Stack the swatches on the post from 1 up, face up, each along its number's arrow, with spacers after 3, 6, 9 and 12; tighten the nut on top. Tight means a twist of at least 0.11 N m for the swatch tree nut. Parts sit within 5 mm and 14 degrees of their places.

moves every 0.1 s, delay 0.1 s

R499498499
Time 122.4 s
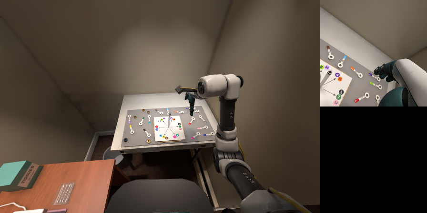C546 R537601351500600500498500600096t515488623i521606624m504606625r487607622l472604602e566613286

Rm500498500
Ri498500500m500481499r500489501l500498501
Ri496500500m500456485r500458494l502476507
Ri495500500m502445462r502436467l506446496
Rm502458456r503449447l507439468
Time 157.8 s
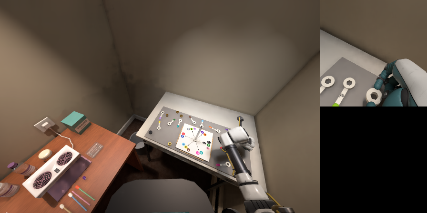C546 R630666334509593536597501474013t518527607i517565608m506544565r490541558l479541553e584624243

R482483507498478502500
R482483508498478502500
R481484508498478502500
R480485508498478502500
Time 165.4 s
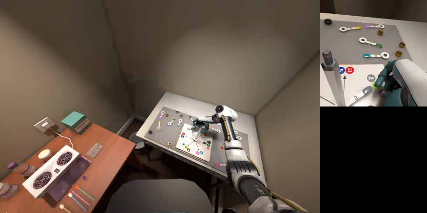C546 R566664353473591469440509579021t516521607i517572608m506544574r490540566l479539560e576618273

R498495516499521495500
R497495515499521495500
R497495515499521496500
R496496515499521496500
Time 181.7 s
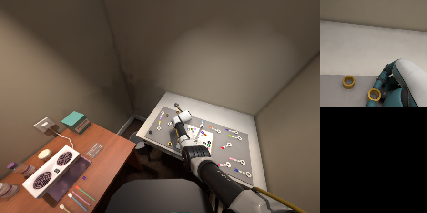C546 R544679397472591532575500567008t518530606i518563608m507544567r490540560l479539555e535615288

R503463490501498500500
R506457481501496501500
R508455473501495501500m500501499r500501499l500501499
R509454467500494501500
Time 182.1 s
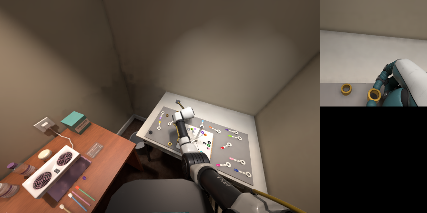C546 R545667394471590532573500568008t518530607i518563608m507544565r490541558l478540553e534620281

R511455462500493501500
R512456459500493501500
R513457456500493501500
R512458454500492501500
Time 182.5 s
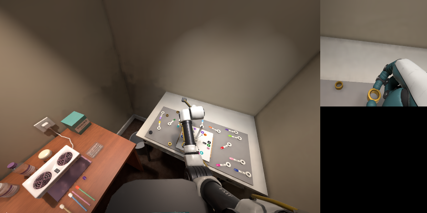C546 R549651380467589530567500574009t518530607i518563608m507545564r490542558l478541552e537627270

R512460453500492501500
R512461452500492500500
R513464450500492500500
R513471450499492499500
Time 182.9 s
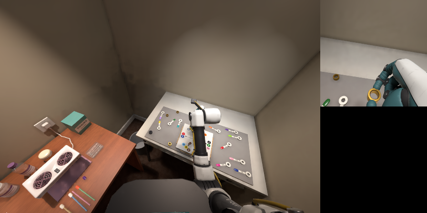C546 R554636363463589527560500580009t518530607i518563608m507545564r490542558l478541552e545631259

R513482452499492499500
R511494459498492498500
R509506471498493498500
R505510483498495499500
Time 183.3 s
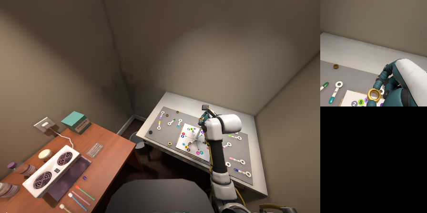C546 R559629345463590523551499586009t518530607i518563608m507545564r490542558l478541552e561632247

R502508493
hold
hold
hold
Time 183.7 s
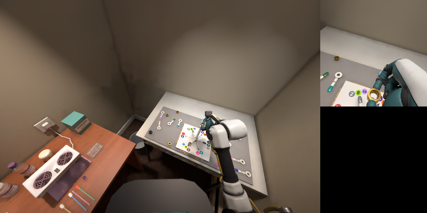C546 R560632341462590520547500588009t518530607i518563608m507545564r490542558l478541552e568631241

hold
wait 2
R499499501
hold
hold
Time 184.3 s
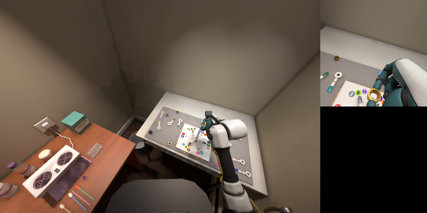C546 R561632341462590520547500588009t518530607i518563608m507545564r490542558l478541552e569631241

R498499500
hold
hold
R499504500
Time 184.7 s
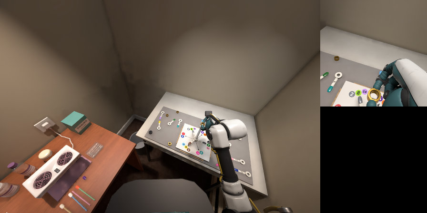C546 R560632341462590520547500588009t518530607i518563608m507545564r490542558l478541552e568631241

R499510500501500499500
R498514499
R498512499
R498510500
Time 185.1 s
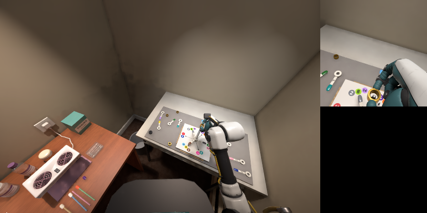C546 R560636341463591521547499588009t518530607i518563608m507545564r490542558l478541552e567631239

R499510500
R499515500
R499521500
R499530500
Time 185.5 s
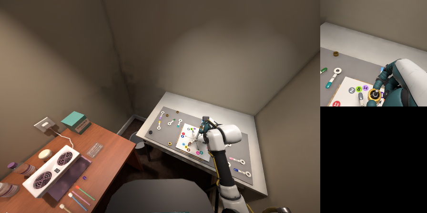C546 R560641341463591521547499588008t518530607i518562608m507545564r490542558l478541552e565632236

R499537500
R499544499
R499546500
R499543500
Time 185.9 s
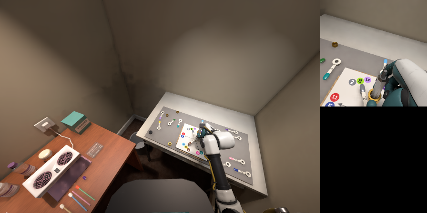C546 R560656341463591520547500588008t518530607i518562608m507545564r490542558l478541552e562633232

R498536500
R499527500
R499519499500500500500t500502499i501496498r500501500
R499511500t500501499i500498499
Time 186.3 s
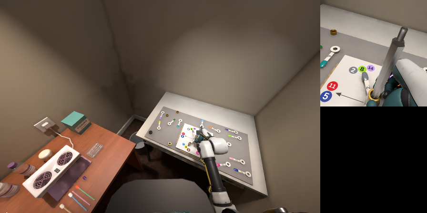C546 R560669341463591520547499588008t518530607i518562608m507545564r490542558l478541552e558633229

R499506500t500499500i500501500r500499500
Rt500497500i500503500r500499500
R499499500t500494502i500505500
Rt499492499i499509499m500499504r500500502l500499502
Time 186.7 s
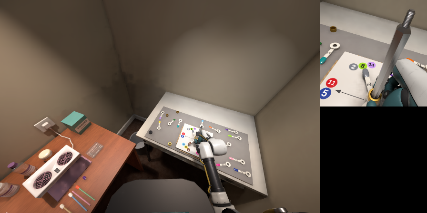C546 R560672341463591520547499588011t518528607i518565608m507545564r490541558l478541552e558633229

Rt499494500i499507500m500500506r500500504
Rt499497499i499504500m500500506r500499503l501497504
R500496500t500505500i500495500m500500507r500499507l501499506
R503490498i500495500l501499505
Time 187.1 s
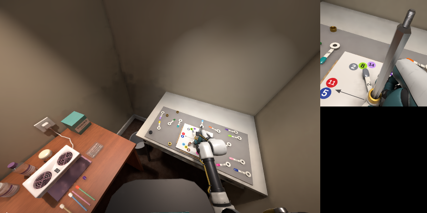C546 R560672341463591520547500588022t517521607i517572608m507544570r490541561l479539555e558633229

R509482495i501495500
R518474490i500496500l500500501
R528472489499501499500
R541477493497505497500t500501500
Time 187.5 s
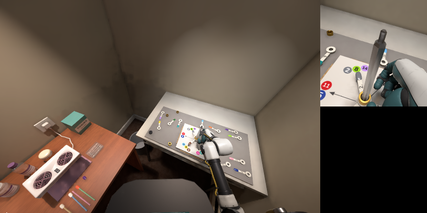C546 R565665338463591521547499588012t517527606i517565608m507544574r490540566l479539560e564632227

R551485501496509495500t500499500i500499500
R556493509495511494500t500502499i500497499m500500498r500500498l500500499
R557499514495511494500t501500500i500499500m499500500r499500500l501500500
R557503517495511494500t501502500i500501500l501500500
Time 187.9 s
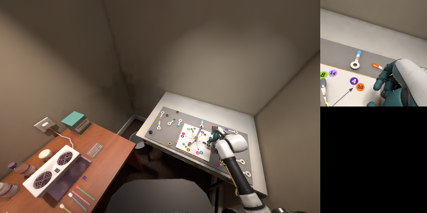C545 R582660338469593520555501583011t517527606i518564608m507544574r490540566l479539559e582625228

R557505517496511495500m500500501r500500501
R557506516496511495500t500501500
R557506516496510495500
R556507515496510495500
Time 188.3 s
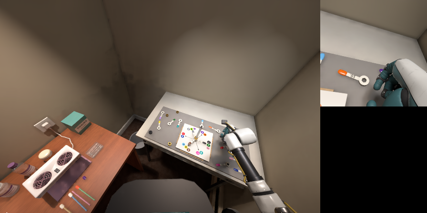C546 R607663345479596517568502574010t518529606i518565608m506544574r490540566l479539560e591620236

R556508515497511495500
R556510514497511495500
R554513513497511495500
R547516511497511495500
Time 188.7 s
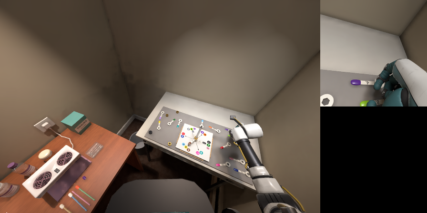C546 R629667351486598515577501563010t518529606i518565608m506544574r490540566l479539560e593617248

R537519508497510496500
R524519505497507497500
R513516502498505498500
R505509500
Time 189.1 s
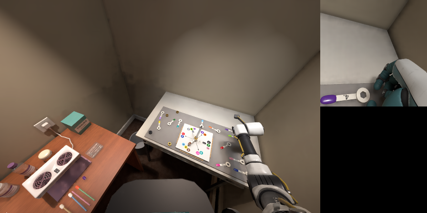C546 R643674354491599512584501554010t518529606i518565608m506544574r490540566l479539560e589615262

hold
hold
hold
R498498500
hold
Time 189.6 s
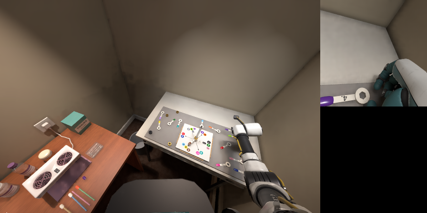C546 R644676354493599512585500553010t518529606i518565608m506544574r490540566l479539560e588615264

R498502500
R498506499
R498510499
R499510498
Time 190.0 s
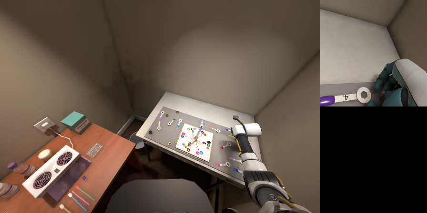C546 R644678354492599512585500553010t518529606i518565608m506544574r490540566l479539560e587615265

R498507499
hold
R497499503
R495498506
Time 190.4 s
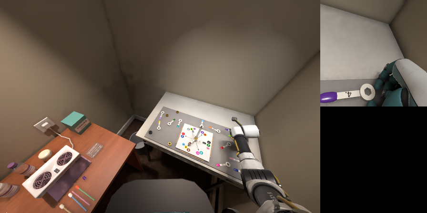C546 R643681354492599512585500553010t518529606i518565608m506544574r490540566l479539560e586615266

R493498509
R493497510
R495495506499500499500
R497492502
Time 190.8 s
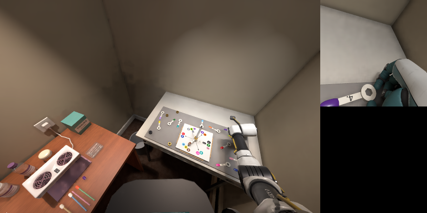C546 R642681357493599512585500553010t518529606i518565608m506544574r490540566l479539560e584615270

R499488498
R500484497
R500485497
hold
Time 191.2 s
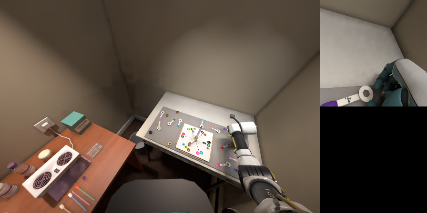C546 R641678357493599511585500553010t518529606i518565608m506544574r490540566l479539560e585615269

hold
hold
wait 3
R499497498
hold
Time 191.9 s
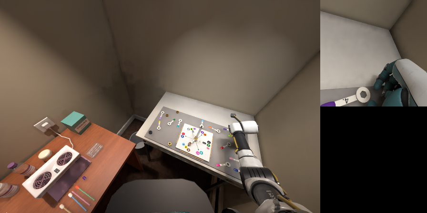C546 R641676357493599511585500553010t518529606i518565608m506544574r490540566l479539560e585615268

R499497498
hold
hold
R501495497500504500500t499496500i499503500
R502491496501509500500t499492501i499507500
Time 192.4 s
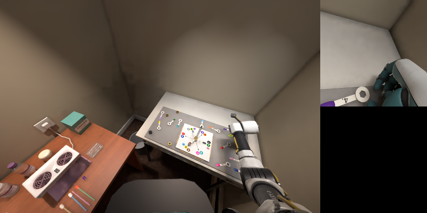C546 R641676357493599511585500553010t518529606i518565608m506544574r490540566l479539560e586615267

R504487494501514499500
R504485493501516499500t500496500
R504484491501518498500
R504483490501520498500
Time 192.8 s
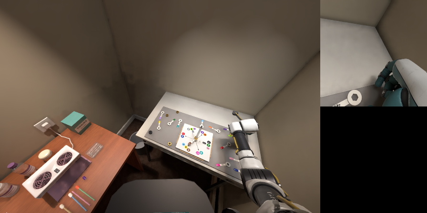C546 R643672355496599514593499536021t517522607i517572608m506544574r490540566l479539560e586615267

R503483490501520498500
R503483490502520498500
R503483490502520498500
R503483489502521497500
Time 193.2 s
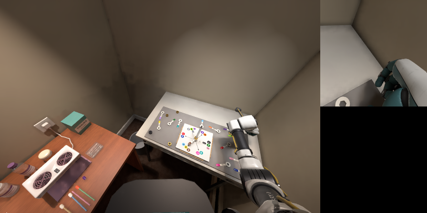C546 R645666351503599516599495511021t517522606i517572608m506544574r490540566l479539560e585616266

R503483489501521497500
R503483489501520497500
R502483489502520498500
R502484489502520497500
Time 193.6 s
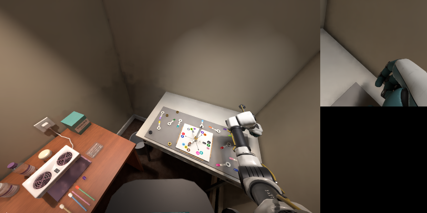C546 R647660347511598516598492484021t517522606i517572608m506544574r490540566l479539560e584615269

R501483488502520497500
R501483488502520497500
R501483488502520497500
R502483488502521497500
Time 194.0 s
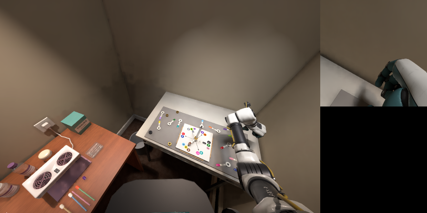C546 R649654343519597516590490458021t517522606i517572608m506544574r490540566l479539560e584614271

R501483488502520497500
R501483488502520497500
R501485489501518497500
R501486490501515498500
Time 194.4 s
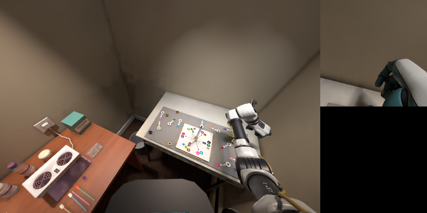C546 R650649339526596513575488435021t517522606i517572608m506544574r490540566l479539560e583612275

R500489492501511498500
R500491494501508498500
R499495496501505499500
R499497498500502500500
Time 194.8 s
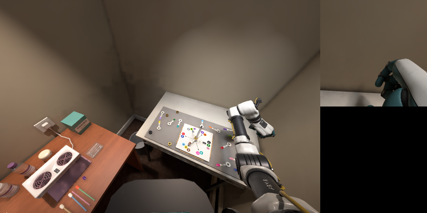C546 R650645336530595510565487425021t517522606i517572608m506544574r490540566l479539560e583610278

hold
hold
hold
B501499504
B503498516
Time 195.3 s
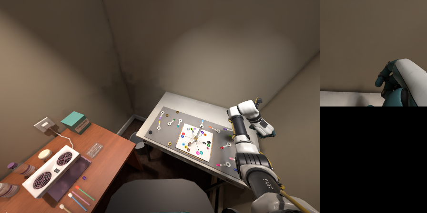C546 R650645336530595509564487425021t517522606i517572608m506544574r490540566l479539560e583609279

B507496533
B510493549
B513491561
B514491568
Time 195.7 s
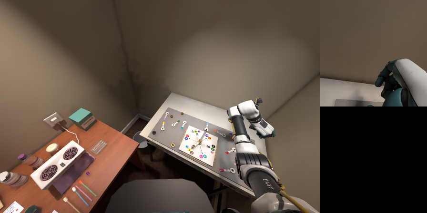C545 R651645337530595510565487425021t517522606i517572608m506544574r490540566l479539560e584609280

B515491569
B513491564
B511492555
B508495540
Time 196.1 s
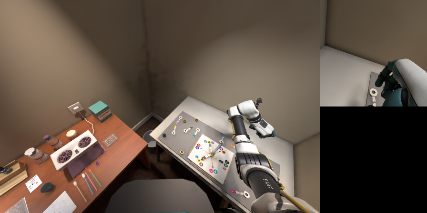C546 R650645336530595509565487425021t517522606i517572608m506544574r490540566l479539560e583609278

B505497523
hold
hold
hold
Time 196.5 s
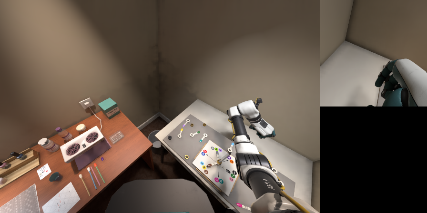C546 R650645336530595509564487425021t517522606i517572608m506544574r490540566l479539560e583610277

hold
hold
hold
hold
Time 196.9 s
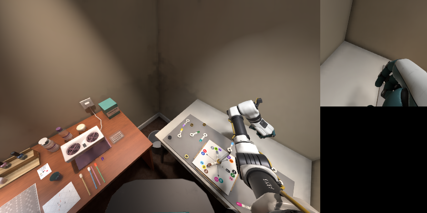C546 R650645336530595509565487425021t517522606i517572608m506544574r490540566l479539560e583609279

hold
R506499491501504501500
R513502483502508501500
R519507473502513501500
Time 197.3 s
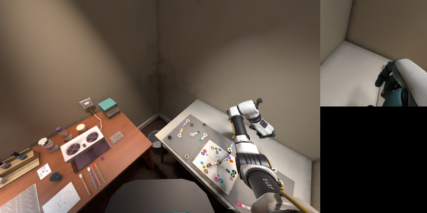C546 R651645336530595509564488424021t517522606i517572608m506544574r490540566l479539560e584609278

R520514467503515500500
R520519460503518499500
R518523457503518498500
R515526455503519497500
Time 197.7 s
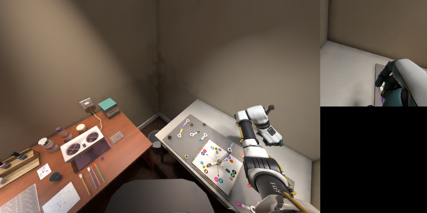C546 R659651324531595507548491413021t517522606i517572608m506544574r490540566l479539560e589608274

R514528454503519496500
R512530455504518496500
R510530457504517496500
R508530462504516496500
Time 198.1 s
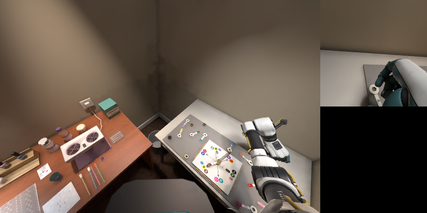C546 R665662308536593503525493403021t517522606i517572608m506544574r490540566l479539560e593610266

R505527469504514496500
R502523478504511497500
R499519485504508498500
R498510492
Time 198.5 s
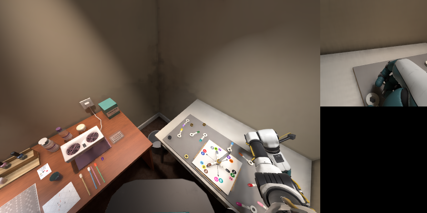C546 R668673295541591501506498400021t517522606i517572608m506544574r490540566l479539560e594611262

R498503497501502499500
R499498499
hold
hold
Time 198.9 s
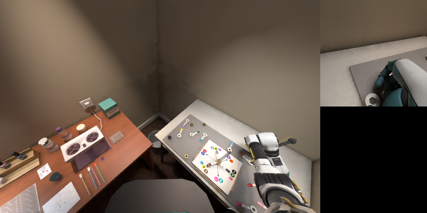C546 R668676293542591501502500400021t517522606i517572608m506544574r490540566l479539560e594611263

hold
hold
R498497500
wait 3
R498503499
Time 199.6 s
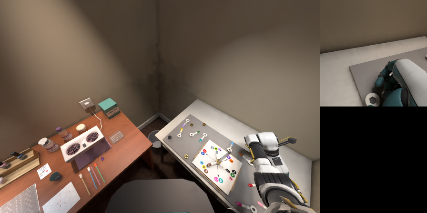C546 R668676294542591501502500400021t517522606i517572608m506544574r490540566l479539560e594611263

R498508499
R498511499
R498509500t500505500i501495500
R498506500500499500500
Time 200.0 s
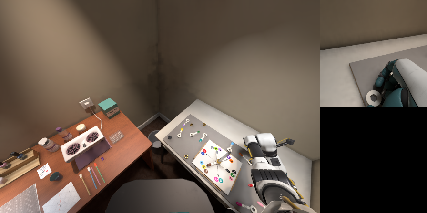C546 R668680294542591501502500400021t517522606i517572608m506544574r490540566l479539560e592611265

R498502500i500495500
Rt500502500i500495500
Rt500501500i500497500
Rt499499499i500498499r500500499
Rt500501499i501497498m500500497r500500497l500500498
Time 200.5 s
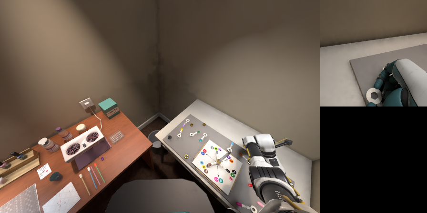C546 R668681294542591501503500400014t517526607i517566608m506544574r490540566l479539560e591611267

R499498499l500500497
Rt501504499i501496499m500500497r500500497
Rm500500497r500500497l501500497
R499496499t500503499m500500497r500500497
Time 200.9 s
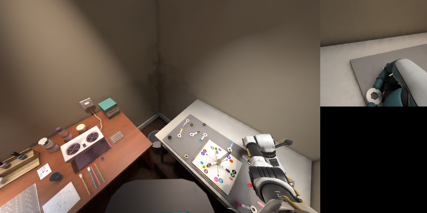C546 R668681294542591501503500400013t517526606i518565607m506544571r490540563l479539557e591611267

R499492499m500500497r500500497l500501498
R499486499i500495498m500500497r500500497l500501498
R498479498500499500500
R498478500500495502500m500500497r500501498l500501498
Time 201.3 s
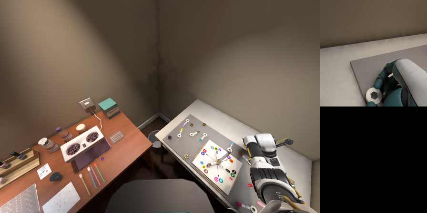C546 R668680294542591501503500400012t518527606i518566608m506544567r490540560l479540554e592611265

R498482503499488504500
R497486506498483505500
R495489507497481505500m500501500r499502499
R493489508497480505500
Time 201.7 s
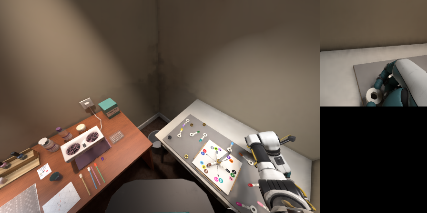C546 R668674295539592504513499401012t518527607i517565608m506544565r491541558l479541552e596612256

R492490508497479505500
R491490509498479505500
R491490510498479505500
R491491511499480505500
